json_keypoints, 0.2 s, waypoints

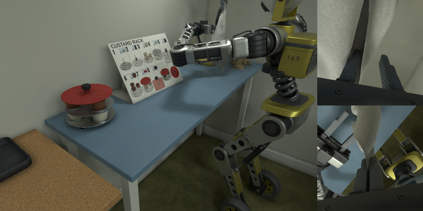R 390 -62 402, -15 8 -98, -53 -85 1, 2. L 442 -63 293, -5 -100 0, 100 -5 0, 34. Base. Camera -344 1077 463, 66 -59 -46, -66 -75 0
{"right": {"points": [408.1, -71.7, 520.0, 395.7, -52.3, 401.7, 384.2, -70.8, 401.9]}, "left": {"points": [448.1, 57.1, 292.6, 469.2, -64.1, 292.7, 415.2, -61.5, 292.8]}, "base": [0.0, 0.0, 0.000]}

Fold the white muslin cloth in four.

{"right": {"points": [408.0, -71.8, 520.1, 395.3, -53.0, 401.8, 384.6, -70.1, 402.0]}, "left": {"points": [448.1, 57.1, 292.6, 469.2, -64.0, 292.7, 415.2, -61.4, 292.7]}, "base": [-0.2, 0.0, 0.000]}
